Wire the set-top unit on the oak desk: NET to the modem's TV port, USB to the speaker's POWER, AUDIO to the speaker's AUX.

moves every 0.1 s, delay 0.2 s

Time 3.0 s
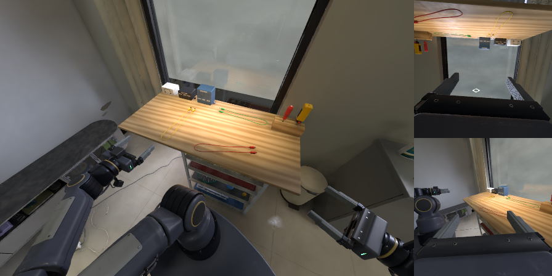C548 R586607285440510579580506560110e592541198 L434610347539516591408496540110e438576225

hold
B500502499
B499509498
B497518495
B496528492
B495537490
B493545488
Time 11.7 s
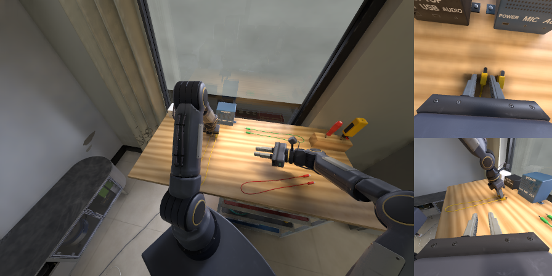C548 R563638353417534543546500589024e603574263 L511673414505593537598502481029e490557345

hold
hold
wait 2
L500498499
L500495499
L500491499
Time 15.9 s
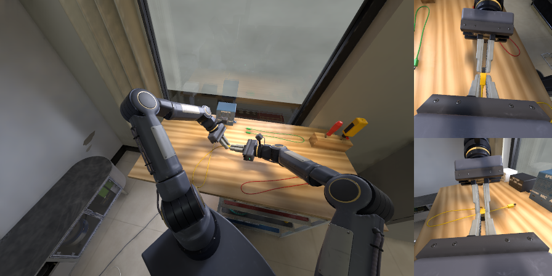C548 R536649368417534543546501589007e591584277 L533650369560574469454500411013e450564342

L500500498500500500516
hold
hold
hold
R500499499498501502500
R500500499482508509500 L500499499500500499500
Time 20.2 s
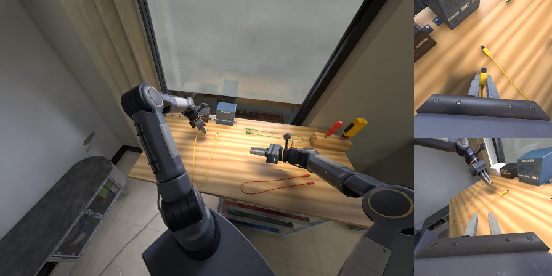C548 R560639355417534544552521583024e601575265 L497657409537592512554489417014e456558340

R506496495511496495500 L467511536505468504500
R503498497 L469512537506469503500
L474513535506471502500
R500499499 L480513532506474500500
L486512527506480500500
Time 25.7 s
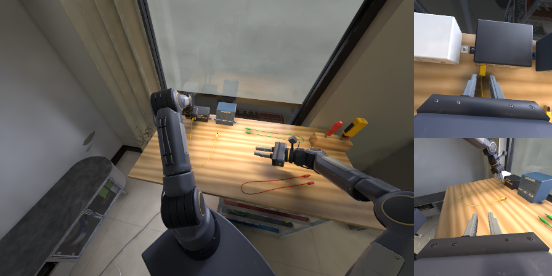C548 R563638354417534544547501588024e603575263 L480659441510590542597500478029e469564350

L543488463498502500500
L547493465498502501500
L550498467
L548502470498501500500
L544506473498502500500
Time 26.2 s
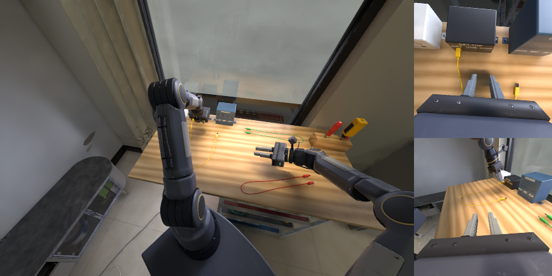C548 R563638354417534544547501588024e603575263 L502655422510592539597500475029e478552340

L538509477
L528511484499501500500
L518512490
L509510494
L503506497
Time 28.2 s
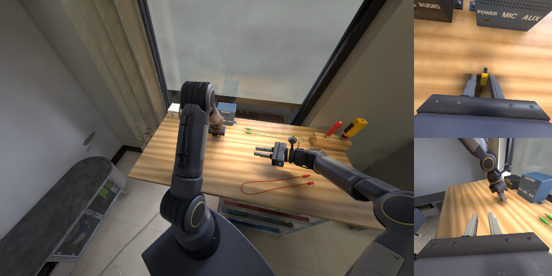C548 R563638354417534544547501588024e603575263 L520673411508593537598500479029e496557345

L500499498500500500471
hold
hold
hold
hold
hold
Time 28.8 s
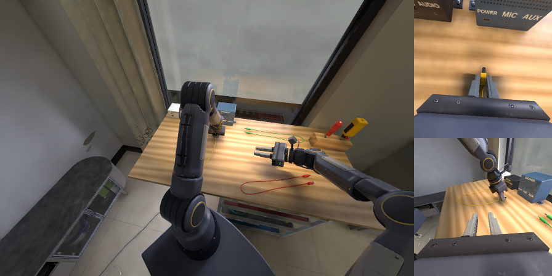C548 R563638354417534544547501588024e603575263 L520673411508593537598499479013e496557345

L500497499
L500493499
L500489499
L500486499
L500488499
L500493499
hold
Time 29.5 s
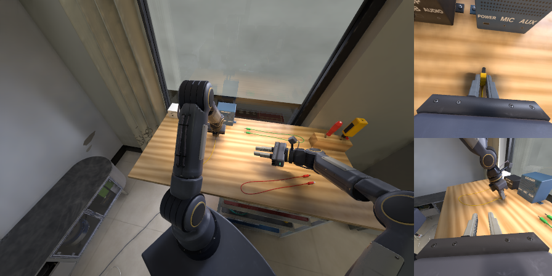C548 R563638354417534544547501588024e603575263 L520668411508593537598499479013e494555343

hold
R499500499 L500496498500501500500
R498501500 L500492497499504500500
R496501500 L501487493497513500500
R495501501 L503484488495522500500
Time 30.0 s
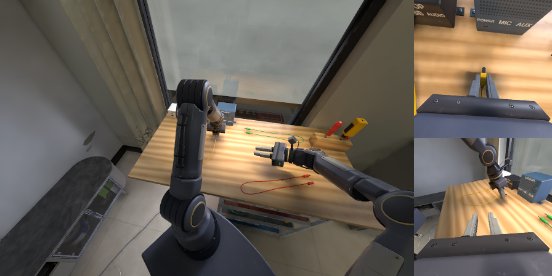C548 R563639354417534544547501588024e603575263 L520667411509593536597499477013e492554342

R493502502 L504482482495529499500
R491503503 L505482477494533497500
R488504504 L506483473495536496500
R486504506 L507486472496537494500
R484506507 L507488470498537492500
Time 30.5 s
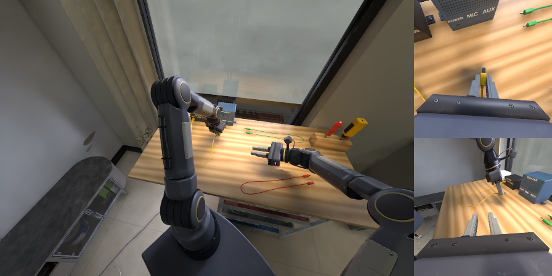C548 R558641356417534544546501589024e602576265 L523658400528595515567492426013e474552340

R482507508 L507489470499536491500
R481506508 L508490469501536489500
R483506507 L508491468502536488500
R484506507 L508492468503535486500
R485505506 L509493469503534485500
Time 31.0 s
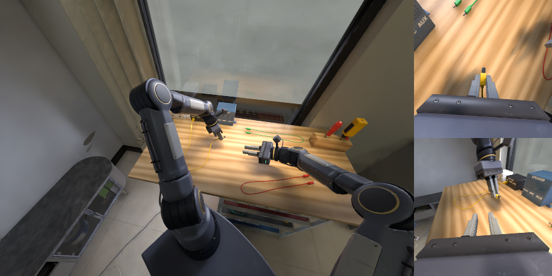C548 R549644361417534544547501589024e598580270 L526653386546589493513486402013e460555339

R488504505 L510494471504531484500
R492502503 L511495473505528484500e481519507
R494502501 L510497477505521487500
R495502501 L509499483503513491500
R490503503 L507500489502507496500
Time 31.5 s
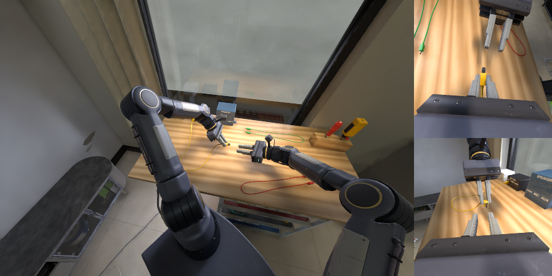C548 R544646364417534544547501588024e596582273 L531650371559575471457498410013e451562341

R486504506 L504501494500502499500
R485505506 L502500497
R487505505 L501499498500500500500
R491502503 L500499499
R494501502500500500476
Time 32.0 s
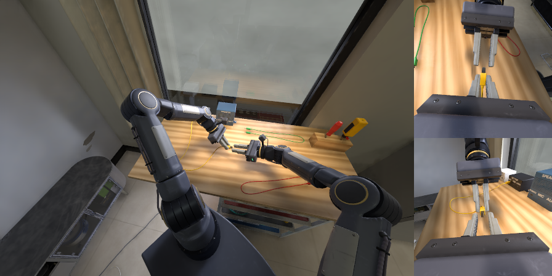C548 R538649367417534544547501588024e593584276 L533651369560574469454500411013e451564342

hold
hold
hold
hold
hold
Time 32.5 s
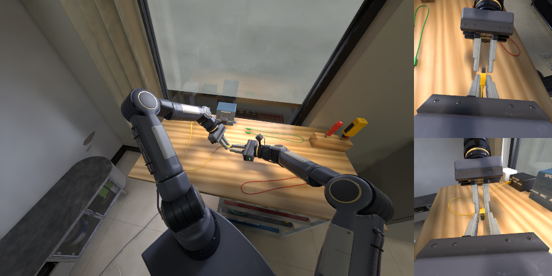C548 R536649368417534543546501589008e592585277 L533651369560574469454500411013e451564343

L500499498500500500516
hold
R500499499
hold
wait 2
R500499499498501501500
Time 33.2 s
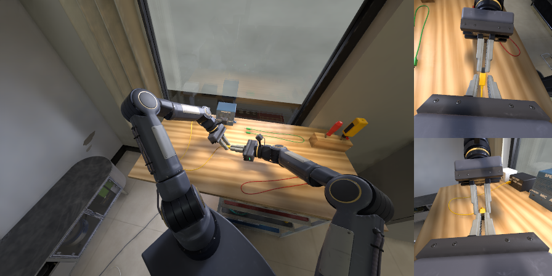C548 R536649368417534544547501588007e592585277 L533651369560574469454500411029e451564342

R500499499482507509500 L500499499500500499500
R500499499465514518500 L500499499500500498500
R500499498457518522500 L500500499499500498500
R500499498455519522500e488494504 L500500498499500498500
R500499499456518522500 L501499498499500498500
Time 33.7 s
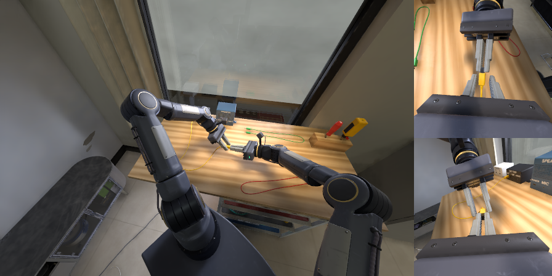C548 R536649368417534543554538575007e589584278 L533651369561573468454500411029e450565343

R499499499456518523500 L501499498499500498500
R500500499456518523500 L501500499499500498500
R500500498458517521500 L500500499499500498471
R500500499472511513500
R499499499489504505500
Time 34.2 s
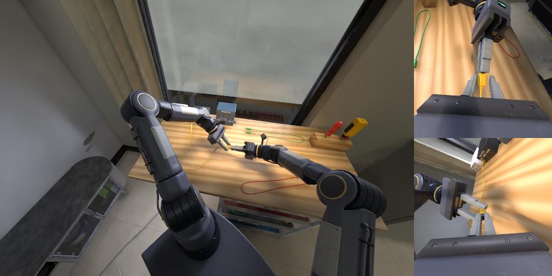C548 R536650368417534544535593494007e584582280 L534651369564569466454500411029e449567344

hold
hold
R501499499
R502499499501501500517
hold
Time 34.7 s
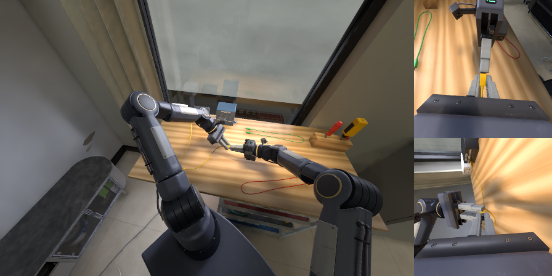C548 R536650368416534543530594484007e584582280 L534651369564569467454500411014e448567344

hold
hold
hold
hold
hold
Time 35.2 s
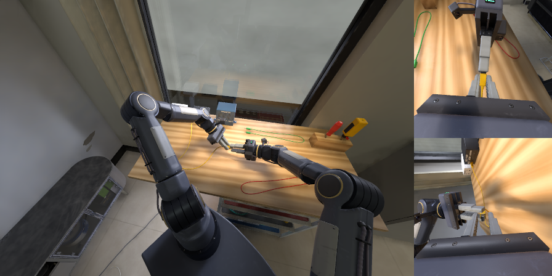C548 R536650368417534544530594484024e584582280 L534651369564569466454500411014e448567344

hold
R505497496 L498500499
R511495493 L497500500
R512494493 L496499503
R511494493501499499500 L495498506500499501500
R514493492509496495500 L489498511499496503500
R518492490518493491500 L482498517499492505500
R518491489525490488500 L473499524498486509500
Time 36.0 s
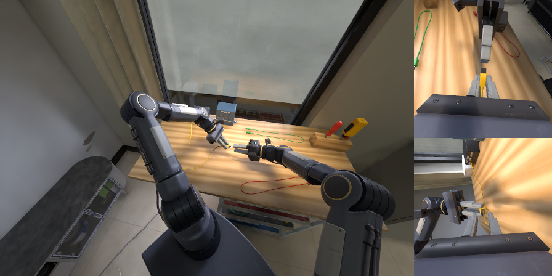C548 R543647365417535544533594489024e588579277 L531651372563570467456498410014e448567343

R517492489530487485500e511495491 L464501530496481513500
R516491490531487484500 L459502533496477514500
R517492491532487484500 L454504535496475514500
R516492490531487484500 L453505534497473513500
R517493490532487484500 L453505535498472513500
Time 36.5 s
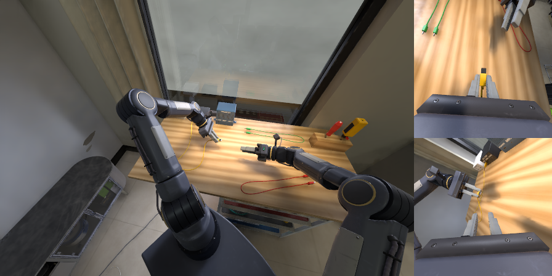C548 R551644360417535544552577537024e594576271 L515652387557580482486488402014e449561340

R516492490531487485500 L453505534499472512500
R517492490531487485500 L453506535499472510500
R515492491529488486500 L453506535500471509500
R513494492525490487500 L454507534501471508500
R510494494518493491500 L454507534502471507500
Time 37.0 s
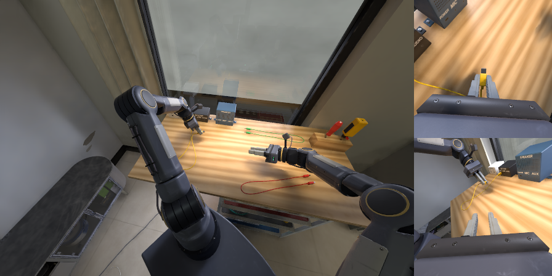C548 R560640355417534544552521583024e601575265 L487656408541591507544487411014e451560339

R507496495511495494500 L454509535503471505500
L456510535504471504500
L456511537505470504500
L459511537506471503500
L465511535506474501500
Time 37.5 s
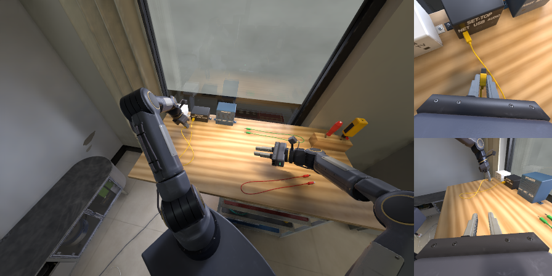C548 R563638354417535543546500589024e603575263 L464662428523593529584496446014e452565344

L473511530506479500500
L481511526505484500500
L489508520503491500500
L495506516
L500503510
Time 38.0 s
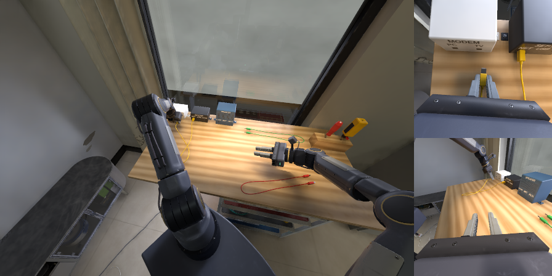C548 R563638354417535543546500589024e603575263 L451668444510590542597500478014e454575352

L502501505
L501498501
hold
hold
hold
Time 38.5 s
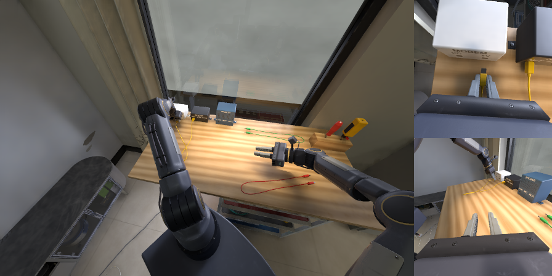C548 R563638354417535543546500589024e603575263 L451669447510590542598500478014e455578354

L501498502
L502497506
L503497507
L502498506
L501499504
L501499504
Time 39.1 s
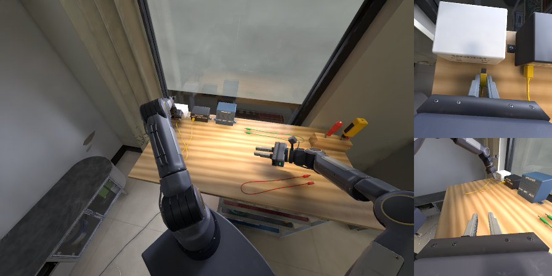C548 R563638354417535543546501589024e603575263 L452668450510590542598500478014e456580355

L501498503
L501498503
L501498502
L501499503
L501499504
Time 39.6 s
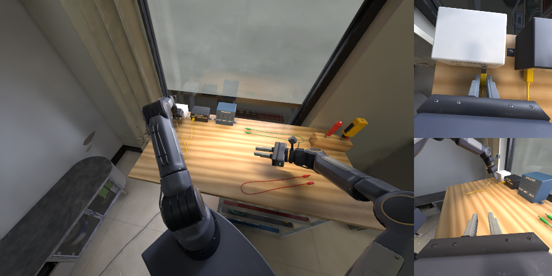C548 R563638354417535543546501589024e603575263 L452668452510590542598500478014e456582356

L501499505
L501497506
L502497508
L502497509
L502497509
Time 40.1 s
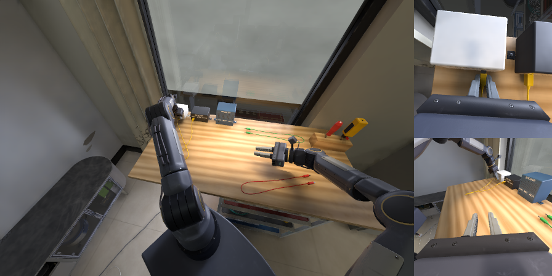C548 R563638354417535543546500589024e603575263 L453669455510591541597499478014e458586359

hold
L502498508
hold
hold
L501497503
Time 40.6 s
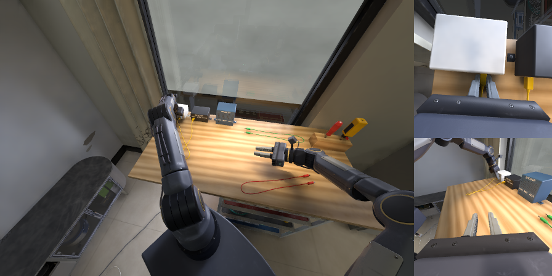C548 R563638354417535543546500589024e603575263 L453669456510591541598499478014e458588360

L501497501
L500497499
L500497498502500500500
hold
hold
L500497498
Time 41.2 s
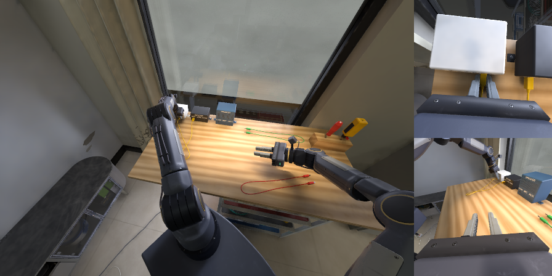C548 R563638354417535543546501589024e603575263 L453669456510590542598500478014e458586358

hold
L500497498501500500515
hold
L500497498500500500500
hold
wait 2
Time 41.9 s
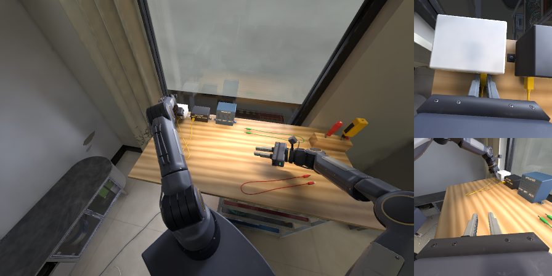C548 R563638353417534543546500589024e603575263 L453668456509590542598500478029e458586358

R501499498 L500498498
R502499495 L499495497
R504499489500501500500 L499490495
R508499482500502499500 L498485492
R514498472500505499500 L499485489
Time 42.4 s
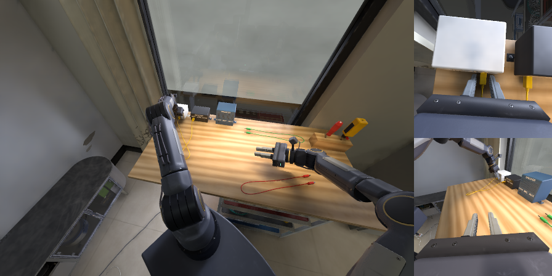C548 R564638352417535544547501588024e604574261 L453666455509590542598500478029e458584357

R519498462498508498500 L501488489
R523498453497511498500 L509490485500501500500
R526498447497512497500 L519489477500503500500
R528498444498513497500e501471451 L532487469499505501500e505468482
R529497443498513497500 L544488464499508502500
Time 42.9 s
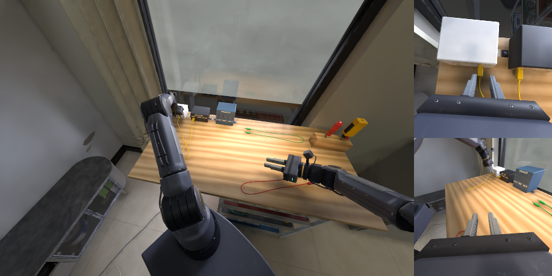C548 R574638331426539555560502580024e609561242 L456660448510590542597500476029e458573352

R528498444498513498500 L551491463499510502500
R529498443498513498500 L554492462498511502500
R529498443498513498500 L555494463498511501500
R528498444498513498500 L554495464499511501500
R528498444498513499500 L554496465499511501500
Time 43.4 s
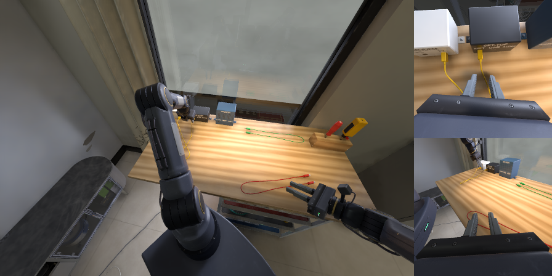C548 R589637302444544570578501562024e605549216 L482656429514591538592502460029e464557343

R530497442498513499500 L557495465499512501500
R529497445499512499500 L556496465499512501500
R525498450499511499500 L555497465499511501500
R520499459499508499500 L555498467499511501500
R515499469500505499500 L556498467499511501500
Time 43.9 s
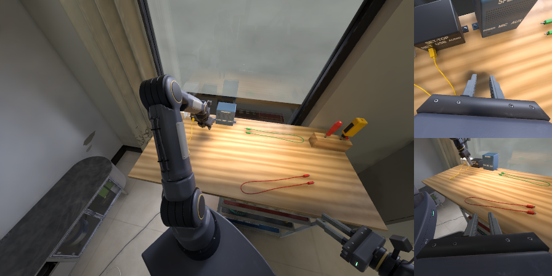C548 R603635274462547580591500542024e594542198 L511654410520592534581504442029e473549337

R511499479 L558498466499511501500
R507499487 L557498466499511500500
R503499494 L555499467500511500500
L556499467500511500500
R499500499 L555499468500511500500
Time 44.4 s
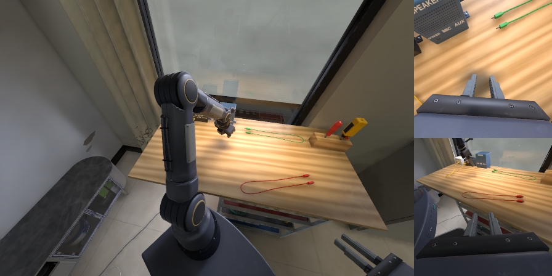C548 R608635263467547582592500538024e591541195 L540654393524593528568504427029e485546334

L555499468500511500500
L557500467500512500500
L557500467500511500500
L556500468501511500500
L556500467501511499500e531510500
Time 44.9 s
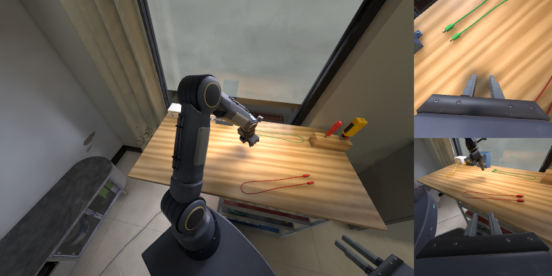C548 R607635263466547582592500538024e591541195 L570654375529593523551505414029e501548333

L555501468501511499500e531512500
L555502469500511499500e534513498
L557502468501512499500e536515496
L557502468501512499500
L555502469501511499500
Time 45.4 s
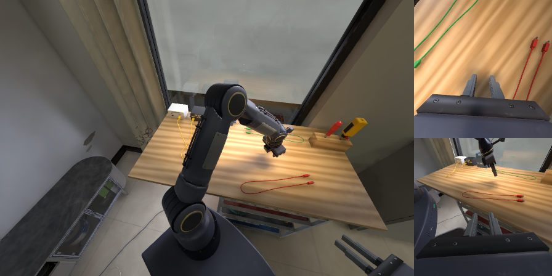C548 R607635263466547582592500538024e591541195 L600655358534592518533506406029e519554331

L557503468501511498500
L553505470501509498500
L549506472501508499500
L541506477501505499500
L530506483501502499500
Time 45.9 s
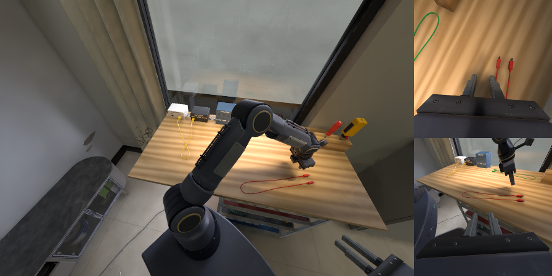C548 R607635263466547582592500538024e591541195 L628658342538592513515507401029e538566327

L519506489500501499500
L510506494
L504504498
hold
hold
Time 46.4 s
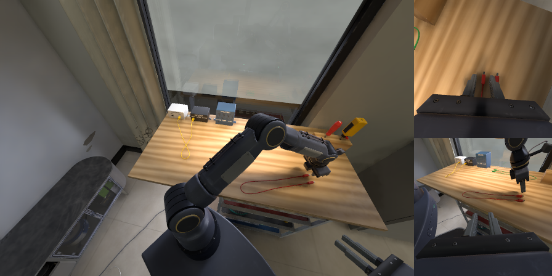C548 R607635263466547582592500538024e591541195 L638661336539592512513507401029e545572323

R499499500
hold
hold
L498499500
R498499501 L497499501
R497499501
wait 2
